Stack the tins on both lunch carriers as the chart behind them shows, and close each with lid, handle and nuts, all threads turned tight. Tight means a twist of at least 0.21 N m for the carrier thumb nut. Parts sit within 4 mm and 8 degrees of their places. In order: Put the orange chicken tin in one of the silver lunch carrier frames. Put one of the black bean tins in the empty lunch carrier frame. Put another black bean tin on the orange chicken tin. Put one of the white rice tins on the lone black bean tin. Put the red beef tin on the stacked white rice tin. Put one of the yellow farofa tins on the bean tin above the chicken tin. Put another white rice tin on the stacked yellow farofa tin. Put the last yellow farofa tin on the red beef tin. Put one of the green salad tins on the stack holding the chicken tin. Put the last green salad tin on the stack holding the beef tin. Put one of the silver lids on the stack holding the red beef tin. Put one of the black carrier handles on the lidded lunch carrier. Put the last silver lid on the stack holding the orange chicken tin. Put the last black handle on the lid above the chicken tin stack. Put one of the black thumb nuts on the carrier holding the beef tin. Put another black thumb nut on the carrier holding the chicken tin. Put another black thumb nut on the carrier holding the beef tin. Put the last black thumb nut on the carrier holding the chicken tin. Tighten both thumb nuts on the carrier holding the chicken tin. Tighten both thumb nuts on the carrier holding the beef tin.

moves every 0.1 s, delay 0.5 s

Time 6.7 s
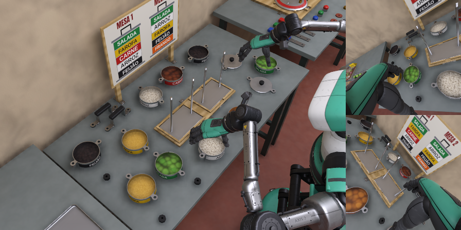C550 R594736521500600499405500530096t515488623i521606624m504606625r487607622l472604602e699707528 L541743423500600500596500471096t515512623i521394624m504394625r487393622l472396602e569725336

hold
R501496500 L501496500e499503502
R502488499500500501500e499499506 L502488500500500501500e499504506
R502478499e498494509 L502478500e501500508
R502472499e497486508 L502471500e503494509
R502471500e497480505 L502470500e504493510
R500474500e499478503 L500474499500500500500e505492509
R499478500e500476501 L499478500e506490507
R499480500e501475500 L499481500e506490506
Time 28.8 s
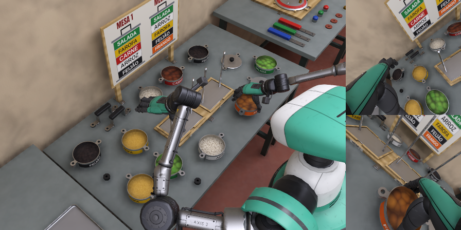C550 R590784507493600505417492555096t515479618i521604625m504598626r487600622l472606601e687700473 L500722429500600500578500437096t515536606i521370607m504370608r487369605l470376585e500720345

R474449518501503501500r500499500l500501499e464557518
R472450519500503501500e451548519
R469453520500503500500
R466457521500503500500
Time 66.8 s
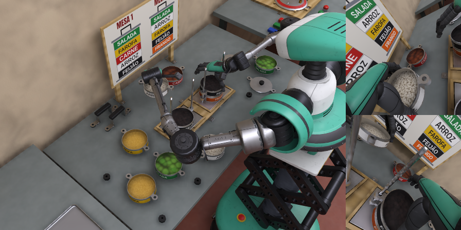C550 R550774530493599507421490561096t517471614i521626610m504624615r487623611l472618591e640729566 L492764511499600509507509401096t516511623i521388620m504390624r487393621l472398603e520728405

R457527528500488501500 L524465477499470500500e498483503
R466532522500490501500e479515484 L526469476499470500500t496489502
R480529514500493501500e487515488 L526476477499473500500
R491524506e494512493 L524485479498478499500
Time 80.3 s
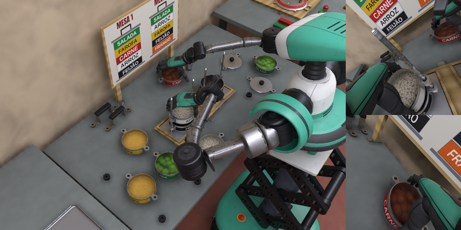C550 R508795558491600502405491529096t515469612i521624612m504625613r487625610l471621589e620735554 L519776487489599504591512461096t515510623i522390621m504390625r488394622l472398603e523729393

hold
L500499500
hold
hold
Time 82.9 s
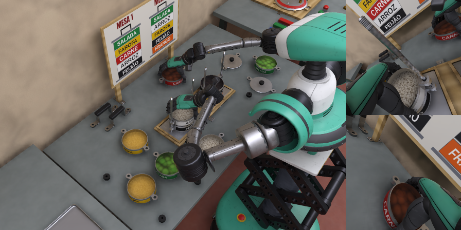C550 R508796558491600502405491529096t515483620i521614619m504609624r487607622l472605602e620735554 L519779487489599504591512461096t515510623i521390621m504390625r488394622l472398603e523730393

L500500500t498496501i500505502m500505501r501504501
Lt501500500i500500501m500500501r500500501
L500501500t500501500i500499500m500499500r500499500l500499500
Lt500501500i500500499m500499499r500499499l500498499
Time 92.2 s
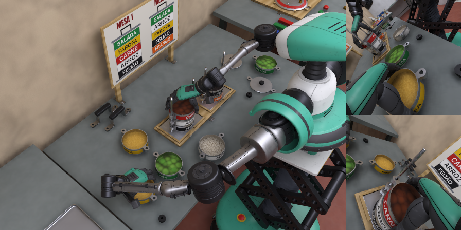C550 R519772485490599502401490508096t515487621i521613620m504610625r487608622l472604602e607725546 L480793401506600507435509425096t516512622i521392622m504392625r487396621l472398603e533719369

Rt498494496i500503498r500508494
Rt500498498i500499502
Ri500498502
Rt501499499 Lt496489502i500506502
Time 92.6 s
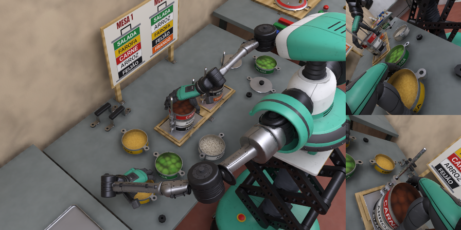C550 R519773485490600502401490508096t515480618i521620614m504617619r487614617l472612596e607725546 L480793401506600507435509425096t515512622i521392622m504393625r488396621l472398603e533719369

hold
R500495500
R500486500
R504473505499501501500
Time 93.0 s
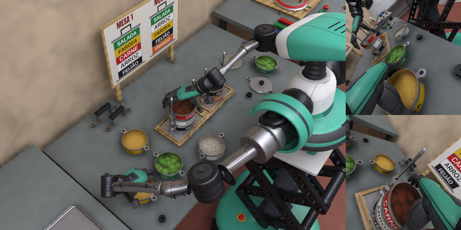C550 R519773485490599501401490508096t515470613i521625611m504624613r488624610l471620589e607725546 L480793401506600507435509425096t515512622i521392622m504393625r488396621l472398603e533719369

R511462514499502503500 Lt498490502i499505502m501509502
R520457525498503505500
R527458534497504507500 L501500500
R532461539496505508500
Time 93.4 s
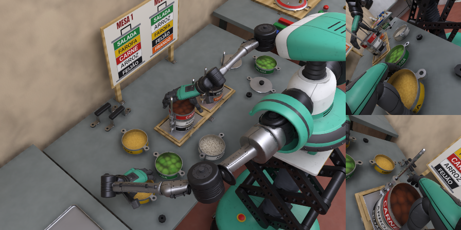C550 R519772485490599501401490508096t515469612i521624612m504624613r488624610l471620589e607725546 L480793401506600507435509425096t514512622i521392622m504393625r488396621l472398603e533719369

R533462541496505509500
R533462541497505509500
R533462541497505509500
R533462541497505509500
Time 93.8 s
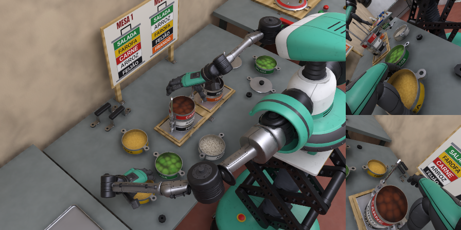C550 R524757491485599500402485512096t515469612i521624612m504624613r488625610l471620589e611719551 L480793401506600507435509425096t514512622i521392622m504393625r488395621l472398603e533719369

R533463541497505509500 Lt499490502r500506502
R533463541498505509500
R533463540498504509500
R533464540499504509500
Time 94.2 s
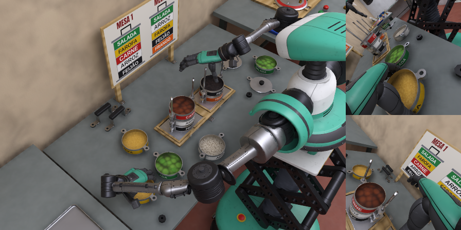C550 R536741507472596496406473519096t515469612i521624612m504624613r488625610l471620589e630715564 L480793401506600507435509425096t514512622i521392622m504393625r488396621l472398603e533719369

R533466541499504509500
R534469543499504509500
R536472544499504509500
R537477546499504510500
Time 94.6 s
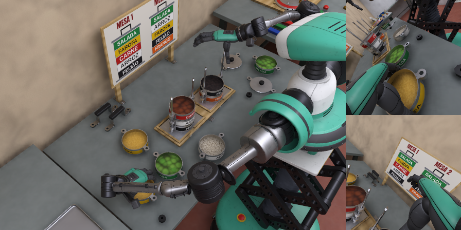C550 R549726524459591495411462527096t515469612i521624612m504624613r488625610l471620589e653713571 L480793401506600507435509425096t515512622i521392622m504393625r487396622l472398603e533719369

R538482547499503510500
R536487545500503509500
R533491541500503508500
R525496533500503506500
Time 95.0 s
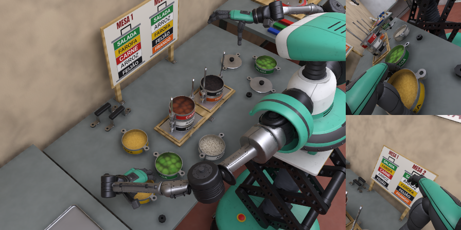C550 R562713540448585496419451532096t515469612i521624612m504624613r488625610l471620589e678711570 L480793401506600507435509425096t515512622i521392622m504393625r487396622l472398603e533719369

R517498524500502504500
R509499513500501502500
hold
hold
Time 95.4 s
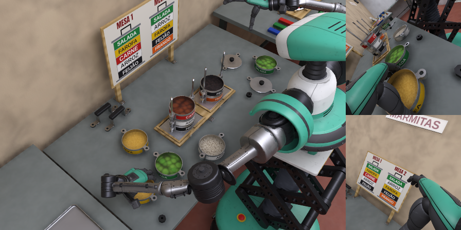C550 R577705559436577498428441536096t515469612i521624612m504624613r488625610l471620589e704708558 L480793401506600507435509425096t515512622i521392622m504393625r487396622l472398603e533719369

R500501500500500500500
hold
R500500500
hold
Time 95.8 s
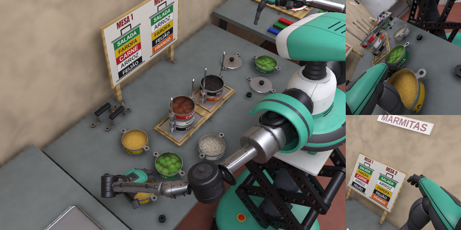C550 R583704567432573500432437538096t515469612i521624612m504624613r488625610l471620589e714707550 L480793401506600507435509425096t515512622i521392622m504393625r487396622l472398603e533719369

hold
hold
R499500499
hold
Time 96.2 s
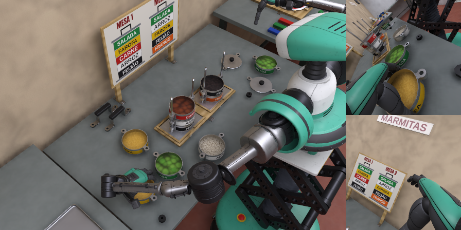C550 R583705567432573500432437538096t515469612i521624612m504624613r488625610l471620589e714706549 L480793401506600507435509425096t515512622i521392622m504393625r487396622l472398603e533719369

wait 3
R499499498497500501500
R498498495492499502500
R497498490486498503500 Lt499491502m500510501r502506501
R496496487481498504500
R495494484475498506500
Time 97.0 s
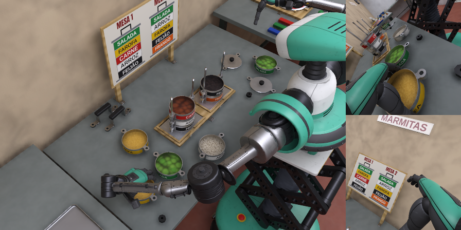C550 R583705567432573500432437538096t515469612i521624612m504624613r488625610l471620589e714707550 L480793401506600507435509425096t515512622i521392622m504393625r487396622l472398603e533719369

R494491481469497507500
R494489480463497507500
R493485480457497507500
R494482481452497507500
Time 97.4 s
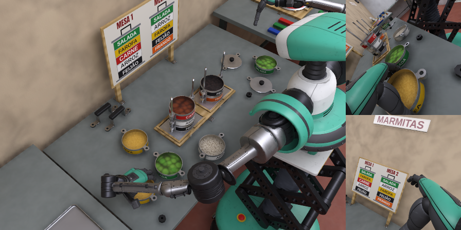C550 R582704564430571489433441545096t515469612i521624612m504624613r488625610l471620589e714707550 L480793401506600507435509425096t515512622i521392622m504393625r488396622l472398603e533719369

R494479484447497507500
R495477489443497507500
R495476495438497506500
R496476501434496505500
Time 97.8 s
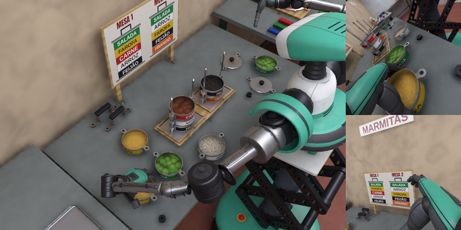C550 R579699555425552459436460565096t515469612i521624612m504624613r488625610l471620589e713707551 L480793401506600507435509425096t515513622i521392622m504393625r488396622l472398603e533719369

R496478508430496503500
R495482515427496502500 Lt497490502i500505502r501507502
R494489521425497501500
R494498525423497501500
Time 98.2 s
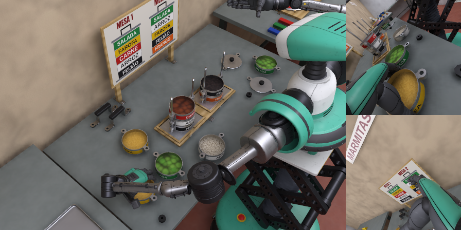C550 R577689549424501435435508576096t515469612i521624612m504624613r488625610l471620589e711707552 L480793401506600507435509425096t515513622i521392622m504393625r488396622l472398603e533719369

R493507527422497500500 Lr501506501
R493515527421497500500
R493523526421498499500
R496528524422500499500
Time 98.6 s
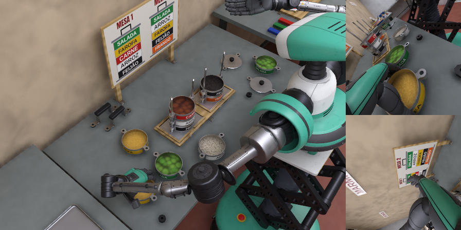C550 R575679554428442461430563534096t515469612i521624612m504624613r488625610l471620589e710708554 L480793401506600507435509425096t515513622i521391622m504393625r488396622l472398603e533719369

R500531524424503499500
R505530523427507500500
R511529522431512501500
R516528519435515501500
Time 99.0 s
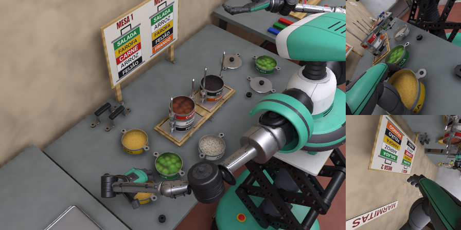C550 R572682567429437531430558458096t515469612i521624612m504624613r488625610l471620589e707709556 L480793401506600507435510425096t515513622i521391622m504393625r488396622l472398603e533719369

R520527514438517501500
R521526508442517501500
R521524501447517501500
R520522496452516500500
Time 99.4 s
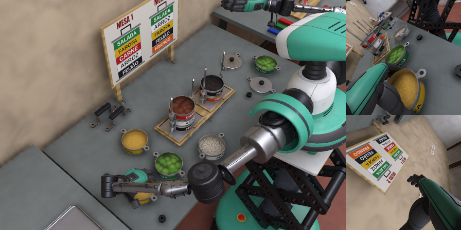C550 R573696578433496574426494433096t515469612i521624612m504624613r488625610l471620589e707709556 L480793401506600507435509425096t515513622i521391622m504393625r488396622l472398603e533719369

R518519491456515500500
R516517489461514499500
R514513488466513499500
R513510488471511498500
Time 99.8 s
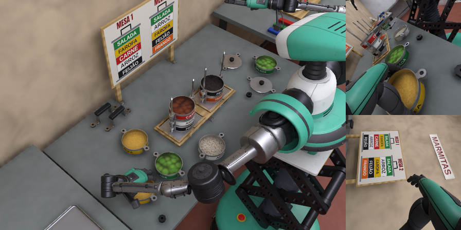C550 R582710583449557564416451476096t515469612i521624612m504624613r488625610l471620589e710708554 L480793401506600507435509425096t515513622i521391622m504393625r488396622l472398603e533719369

R511508489476509498500
R508506491482507498500
R505504493487506499500
R503502495492504499500
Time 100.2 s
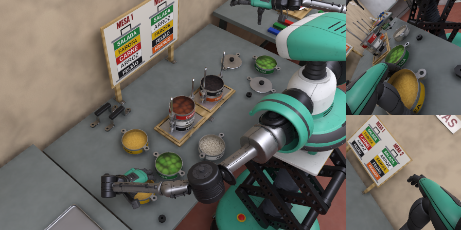C550 R589718578459586530416451524096t515469612i521624612m504624613r488625610l471620589e712707551 L480793401506600507435509425096t515513622i521391622m504393625r488396622l472398603e533719369

hold
hold
hold
L500491500i499505501m501510502r500506502
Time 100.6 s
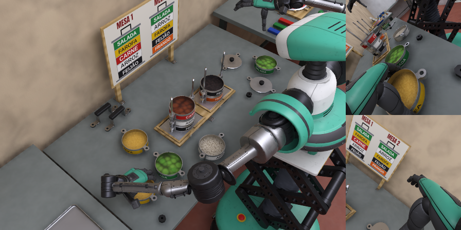C550 R593722573463593507420464548096t515469612i521624612m504624613r488625610l471620589e713706550 L480793401506600507435509425096t515513622i521391622m504393625r488396622l472398603e533719369

R500500500 L501480501499499501500
L504463508500495501500
L510450517500491500500
L515443525500488500500
L518444530500485500500
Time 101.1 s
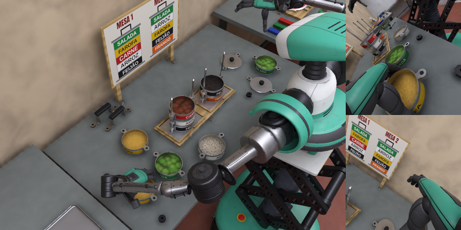C550 R594722572463593503421467552096t515469612i521624612m504624613r488625610l471620589e714706550 L480793401506600507435509425096t515513622i521391622m504393625r488396622l472398603e533719369

L519446532500484499500t497490502i500503501r501505501e521490480
L519446532501483499500e519495484
L519447532501483499500
L520448533501483500500
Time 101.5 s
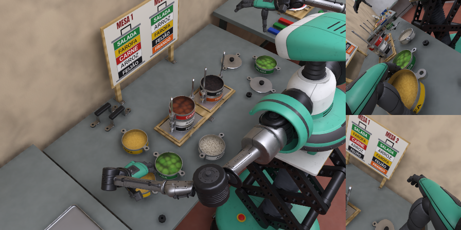C550 R594722572464593504421467551096t515469612i521624612m504624613r488625610l471620589e714706550 L481781404505600507439509421096t515513622i520393622m504393626r487396623l472398603e537714363

L522452537501483500500
L524456541500482500500
L527463546500482499500
L529470549501482499500
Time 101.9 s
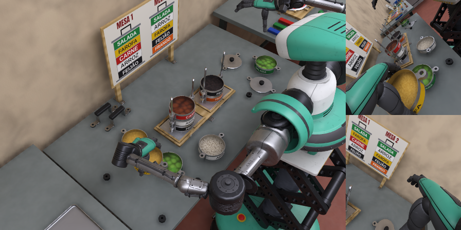C550 R594722572464593504421467551096t515469612i521624612m504624613r488625610l471620589e714706550 L489759416503600507457508410096t515513622i521392622m504393626r488396623l472398603e546710355

L531479552501482499500
L532486554501482500500
L533493555500483500500
L533497556501483500500
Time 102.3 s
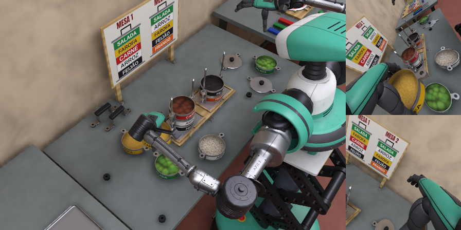C550 R594722572463593504421467551096t515469612i521624612m504624613r488625610l471620589e713706550 L497740431501600508480508402096t515513622i521392622m504393626r488396623l472398603e551708352

L532499556501483499500
L533500556501483499500
L533500556500483500500e457505553
L533500556500483500500e459501564
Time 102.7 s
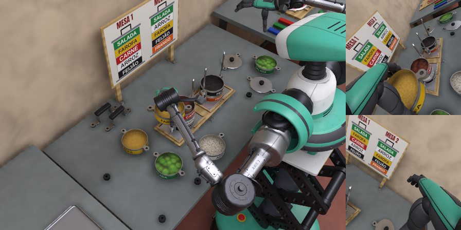C550 R594722572464593504421467551096t515469612i521624612m504624613r488625610l471620589e713706550 L509731451499600508505508400096t515513622i521392622m504393626r488396623l472398603e548708354

L533500556500483500500
L533500556500483500500
L532500556500484501500
L532500556500484501500e490490585
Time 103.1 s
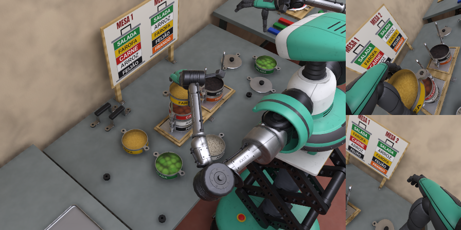C550 R594722572464593504421467551096t515469612i521624612m504624613r488625610l471620589e713706550 L521731473497600508528508404096t515513622i521392622m504393626r488396623l472398603e535710366

L533500555500483500500e501487585
L533500554500483500500e511486582
L530500548501486501500e517489570
L524500540501489501500e519491555
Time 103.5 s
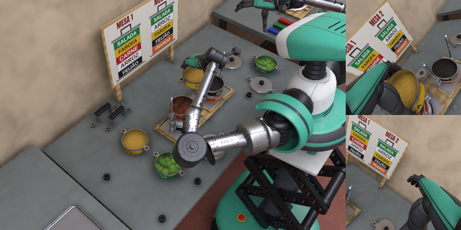C550 R594722572464593504421467551096t515469612i521624612m504624613r488625610l471620589e714706550 L534731496496600507550508414096t515513622i521392622m504393626r488396623l472398603e520710395

L516502526501492500500
L508504514
L503505505500498500500
L501505501500500500500
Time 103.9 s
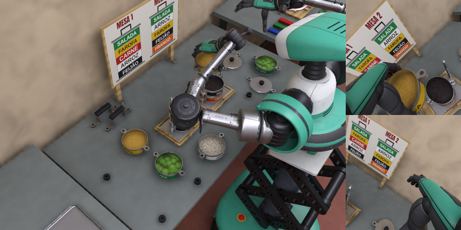C550 R594722572464593504421467551096t515469612i521624612m504624613r488625610l471620589e713706550 L547731518494600506568508427096t515513622i521392622m504393626r488396623l472398603e519706429

hold
L500500499
hold
hold
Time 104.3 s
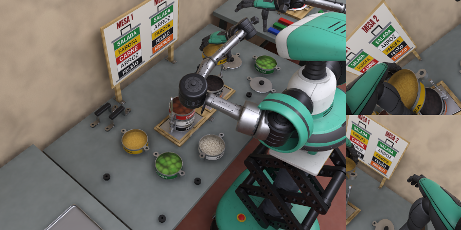C550 R594722573463593503421467551096t515469612i521624612m504624613r488625610l471620589e713706550 L554732530493600506576509436096t515513622i521392622m504393626r488396623l472398603e525704445

hold
L500500500
L500503500
L501505500
L501505499500499501500
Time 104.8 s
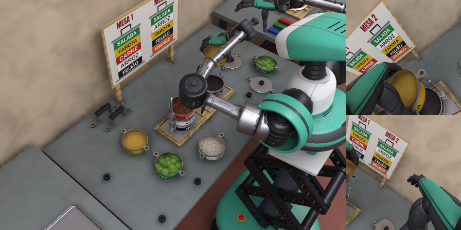C550 R594722572463593504421467551096t515469612i521624612m504624613r488625610l471620589e714706550 L554734531493600506576509436096t515513622i521392622m504393626r488396623l472398603e525704446

L501505499
L501505500
L501506500501500501500
L500505500
L500505499
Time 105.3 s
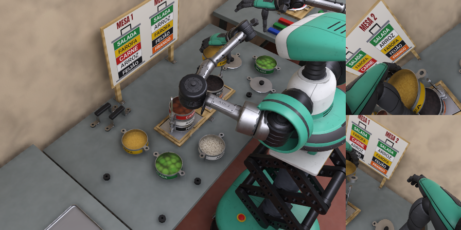C550 R594722572463593504421467551096t515469612i521624612m504624613r488625610l471620589e714706550 L554735531493600506576509436096t515513622i521392622m504393626r488396623l472398603e525705446

L500503500
L500504500
L500504500
L500504499
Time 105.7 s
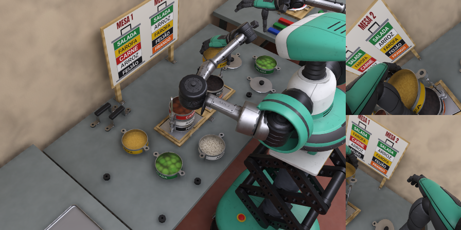C550 R594722572463593504421467551096t515469612i521624612m504624613r488625610l471620589e714706550 L554737531491599506577511437096t515513622i521392622m504393626r488396623l472398603e525706446

L500504499
L501504499
L501505500
L500504500
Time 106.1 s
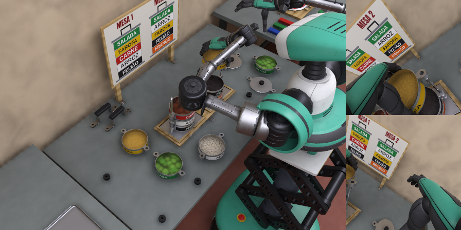C550 R594722572463593504421467551096t515469612i521624612m504624613r488625610l471620589e714706550 L554740531491599507577511437096t515513622i521392622m504393626r488396623l472398603e525707446

L500503500
hold
hold
hold
